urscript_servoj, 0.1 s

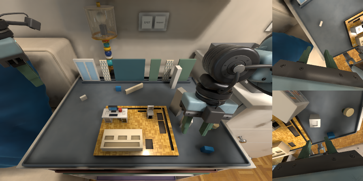R joints 147 47 -104 126 -60 86 81, 353 -180 86, -27 3 -96, -11 -99 0, 46. L joints -28 121 85 105 -71 104 5, 473 323 196, 1 -1 -100, -68 -74 0, 45. Torso joints 319. Base. Head 0 45. Camera 223 0 391, 71 0 -71, 0 -100 0
servoj([2.5578, 0.8231, -1.8196, 2.2070, -1.0415, 1.4949, 1.4154]) # right
rq_move(149) # right
servoj([-0.4959, 2.1059, 1.4862, 1.8304, -1.2310, 1.8216, 0.0865]) # left
rq_move(150) # left
set_torso([0.319])
set_base([0.000, 0.000, 0.0000])
set_head([0.0003, 0.7868])

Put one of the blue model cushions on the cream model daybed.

servoj([2.5967, 0.9925, -1.8554, 2.3631, -1.1044, 1.4991, 1.4464]) # right
servoj([-0.4945, 2.1060, 1.4865, 1.8289, -1.2310, 1.8234, 0.0854]) # left
set_base([0.000, 0.000, -0.0001])
